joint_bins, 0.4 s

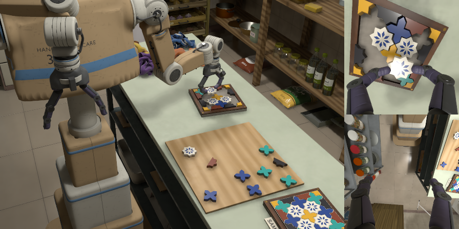R joints 130 -3 -110 72 -83 44 70, 400 -83 1239, 0 0 -100, 0 100 0, 126, tips 0 -74 146, 0 74 147. L joints -5 10 106 91 14 -103 -18, -97 609 857, 1 -1 -100, 19 -98 1, 42, tips 0 28 131, 0 -30 131. Torso joints 632. Base. Camera 1271 -207 1843, -74 34 -58, 41 91 0

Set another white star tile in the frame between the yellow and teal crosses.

128 128 128 128 128 128 128 255 128 128 128 128 128 128 127 133 141 109 126 142 119 54 128 128 128 128 128 128 128 128 128 128
